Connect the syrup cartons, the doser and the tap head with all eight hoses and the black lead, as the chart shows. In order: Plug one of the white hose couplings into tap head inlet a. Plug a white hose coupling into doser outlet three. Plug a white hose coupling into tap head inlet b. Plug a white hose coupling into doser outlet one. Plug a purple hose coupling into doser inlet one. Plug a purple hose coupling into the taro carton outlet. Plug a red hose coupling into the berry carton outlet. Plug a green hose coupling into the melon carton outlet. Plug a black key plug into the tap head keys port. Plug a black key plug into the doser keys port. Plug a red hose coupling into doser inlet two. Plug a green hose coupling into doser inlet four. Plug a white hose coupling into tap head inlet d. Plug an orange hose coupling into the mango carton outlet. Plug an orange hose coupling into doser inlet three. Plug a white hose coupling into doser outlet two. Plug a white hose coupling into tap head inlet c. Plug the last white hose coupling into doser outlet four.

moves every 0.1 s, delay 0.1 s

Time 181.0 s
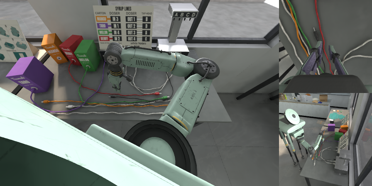C557 R464620335487599504525499597020e562571319 E524557

R483507488500488501500
R490505492499493500500
R495502496499497500500
hold
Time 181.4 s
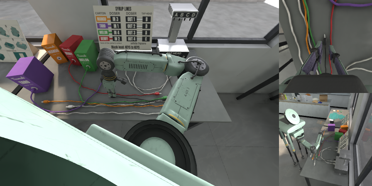C557 R458623330486599501510500599020e556573324 E524557

hold
hold
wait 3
R495500500500499500500
R491501501
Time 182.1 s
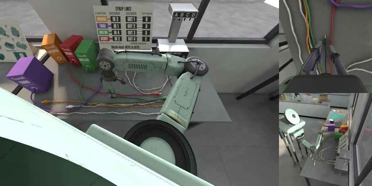C557 R457623330486599501510500600020e555573324 E524557

R491506501500498500500
R493511501
R496513501500498500500
R499513500
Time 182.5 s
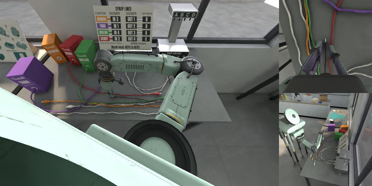C557 R454625331486599501507500600020e552574326 E524557

R502511499501499500500
R504510500
R506509500
R508507500
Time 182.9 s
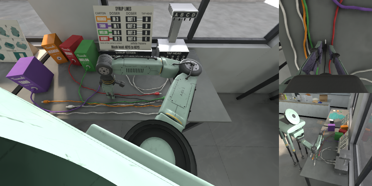C557 R455631331486599501505499600020e554578325 E524557

R508504499e508500495
R506503499e506500496
R503501500e504500498
Re500499500
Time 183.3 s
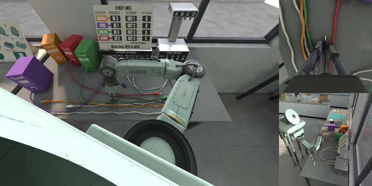C557 R457632330486599501505499600020e556578324 E524557

hold
hold
hold
hold
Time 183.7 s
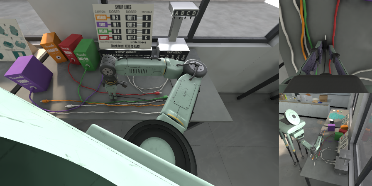C557 R458631330486599501505499600020e556576324 E524557

hold
R500500500499500500486
hold
hold
hold
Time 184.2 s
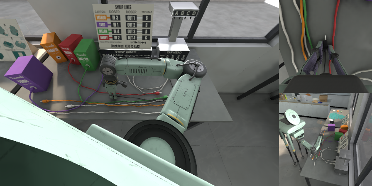C557 R458631330486599501505500600012e556576324 E524557

hold
hold
hold
hold
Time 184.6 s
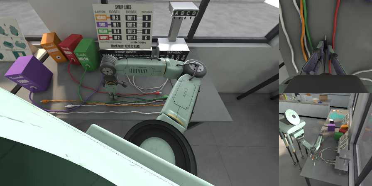C557 R458631330486599501505500600011e556576324 E524557

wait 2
R501494501
R503487503
R509480510500501500500
R516475519500504500500
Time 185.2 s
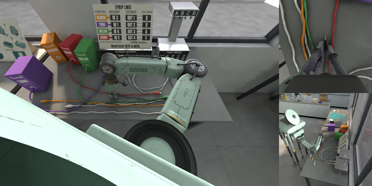C557 R458628331486599501505500600010e557575323 E524557

R523477526500509500500
R526483530500515500500e516490487
R528487532500521500500e517490486
R530489533501526500500e515489486
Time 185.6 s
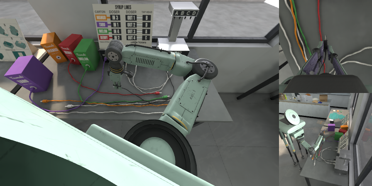C557 R467618341486599502519500598010e563571319 E524557

R530492534501528500500
R529494533501528500500
R529495533500529499500
R529496534500529499500e504492495
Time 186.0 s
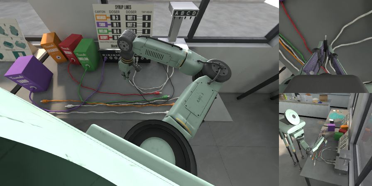C557 R481614356488599508557500582010e569568313 E524557

R529497534501528500500e505492494
R529498534501528500500e503493496
R528499533501528500500e500495499
R528500534501528499500e497495502
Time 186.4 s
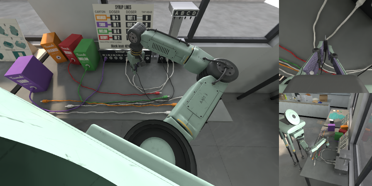C557 R495613373493599513589500545010e570565311 E524557

R528500535501527499500e495495504
R528502536501525500500e494496505
R527505536501519500500
R525507534501513499500
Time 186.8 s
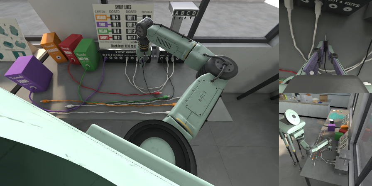C557 R508613389499599514600500507010e568563313 E524557

R520510530501507499500
R514512525501502500500
R507511516
R503508509
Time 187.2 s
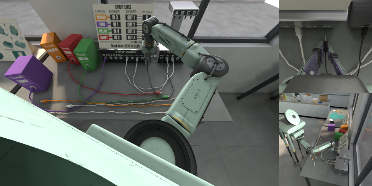C557 R516617400501599515600500497010e565566316 E524557

R500505504
hold
hold
hold
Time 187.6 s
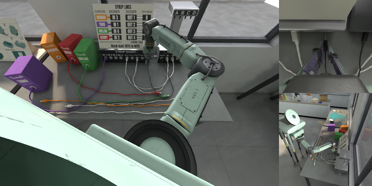C557 R516619403501599515600499498010e564567317 E524557

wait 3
R500500501
R500500503500499500500
R500501505
R500500505
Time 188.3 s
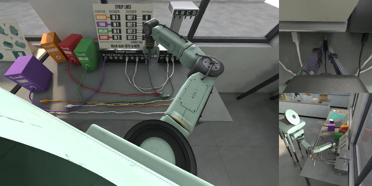C557 R516619403501599515600500499010e564567318 E524557

R500500505
R500500505
R500500505e496495503
R500500505e496495503
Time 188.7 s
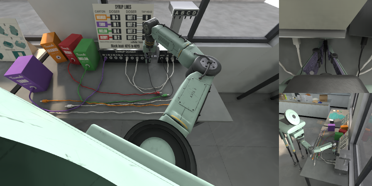C557 R516620406501599515600500499011e562568319 E524557

R500500506e496498503
R501500506e496500504
R501500506e497502503
R500500507
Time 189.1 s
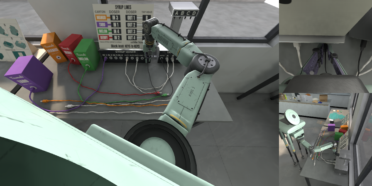C557 R516620407501599514600499499010e560567320 E524557

R500500508502500500500
R500500509503500500500
R501500508
R500500506
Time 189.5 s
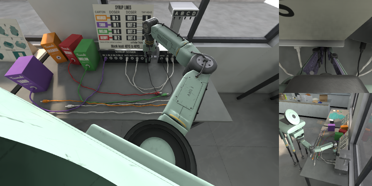C557 R516620409501599514600499499010e559568321 E524557

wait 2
R501500504502500500500
R501500502501500500500
R500500500
R500500498
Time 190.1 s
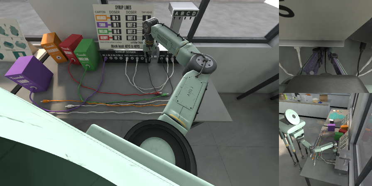C557 R516620409501599514600499499010e559568321 E524557

hold
hold
R500500499500500500510
R500500498500500500509
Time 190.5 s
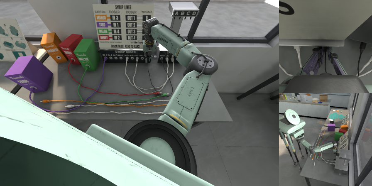C557 R516620409501599515600499499010e560568320 E524557

hold
hold
hold
hold
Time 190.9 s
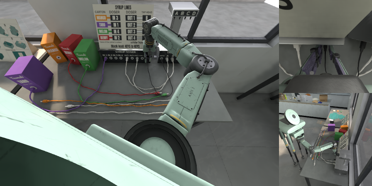C557 R517620408501599515600499499020e560568320 E524557

R500494498499501500500
R500488493499502500500
R500483482499503500500
R501482471499504500500e517487484
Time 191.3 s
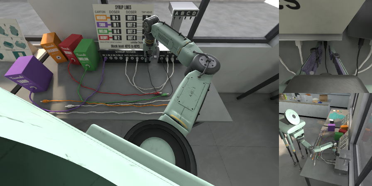C557 R516617406501599514600499497020e561566320 E524557

R505486463499506500500e523488478
R511494458498506500500e526495475
R522499453497506501500e532498466
R532501447497507501500
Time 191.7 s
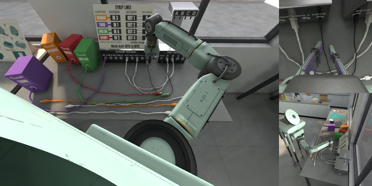C557 R521612386502599513599499488020e574562306 E524557

R539501447497507500500
R542503448497507500500e533503448
R543505448497507501500e530504444
R541506451497506501500e524506446
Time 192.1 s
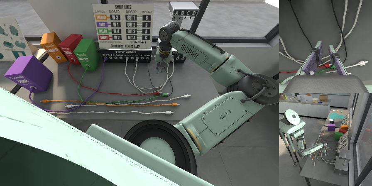C557 R537612366503599510598499478020e586563290 E524557

R537509455497506501500e519507448
R533512459497507501500
R526513468497506500500
R519513475497505500500
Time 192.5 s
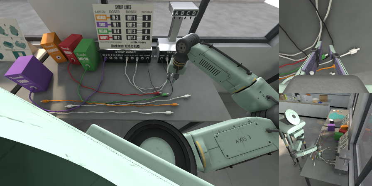C557 R552616347502600507595500469020e594566267 E524557

R512510484498504500500
R506507491
R503504496
hold
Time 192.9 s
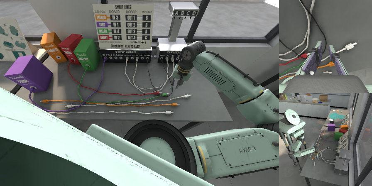C557 R556620341503600505594499465020e596569258 E524557

R500500500
hold
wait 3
R500505500e501498498
R501510499
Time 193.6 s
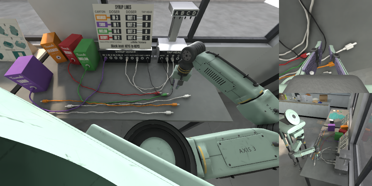C557 R556620341503600505594499465020e596569258 E524557

R500513499500501500500
R500514499
R500512500
R500511500
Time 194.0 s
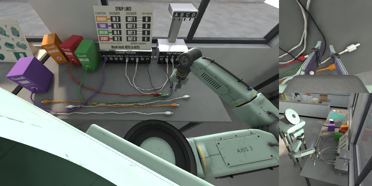C557 R557628340503600505593499464020e596574257 E524557

R500509500
R500508500
R500506500
R500505500
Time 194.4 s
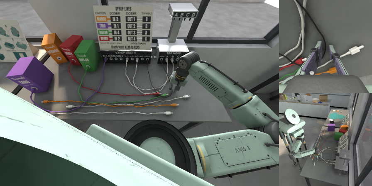C557 R557632340503600505593499464020e596575257 E524557

hold
hold
hold
R500500500500500500480
hold
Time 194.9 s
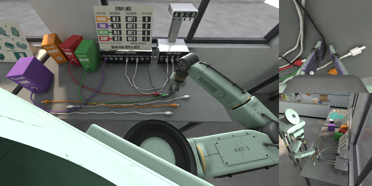C557 R557633340503600505593499464019e596576257 E524557

hold
hold
hold
hold
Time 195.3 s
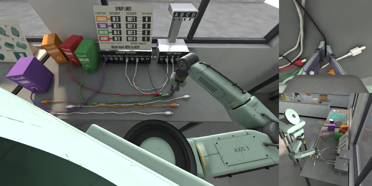C557 R557633340503600505593499464002e596576257 E524557

hold
hold
hold
hold
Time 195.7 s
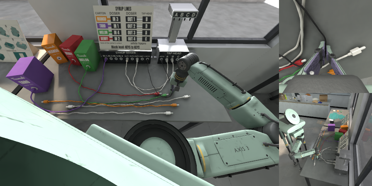C557 R557633340503600505593499464002e596576257 E524557

R501495500
R503487501
R507477502
R512467505e499481501
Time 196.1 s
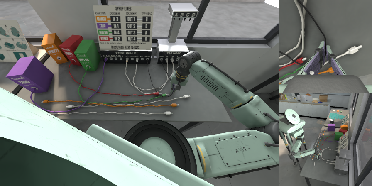C557 R558629341503600505593499464002e596575257 E524557

R520463508e499478500
R528464512
R537474516
R542487518
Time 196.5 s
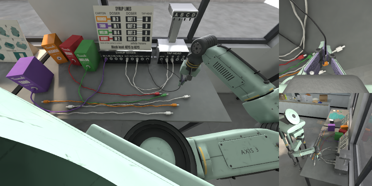C557 R568614345502600505593500464002e596567257 E524557

R542503517
R539516516e500507505
R532528513e500510505
R525535509e501516503
